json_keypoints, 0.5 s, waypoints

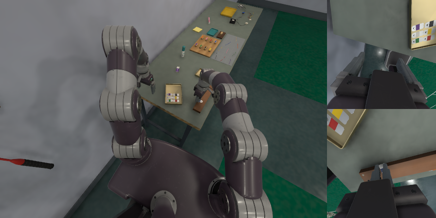R 551 39 35, 0 -3 -100, 98 -20 0, 11. L 419 363 118, 0 0 -100, 0 -100 0, 94. Camera 4 32 744, 45 23 -86, 45 -89 0
{"right": {"points": [551.5, 42.6, 154.8, 536.1, 42.2, 34.8, 566.4, 36.0, 34.9]}, "left": {"points": [418.8, 362.8, 237.6, 418.5, 305.6, 117.7, 418.5, 419.6, 117.4]}}

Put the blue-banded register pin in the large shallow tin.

{"right": {"points": [551.4, 54.3, 164.8, 530.9, 57.3, 44.4, 576.5, 50.8, 45.3]}, "left": {"points": [418.1, 362.1, 238.1, 417.9, 304.9, 118.2, 417.9, 418.9, 118.0]}}
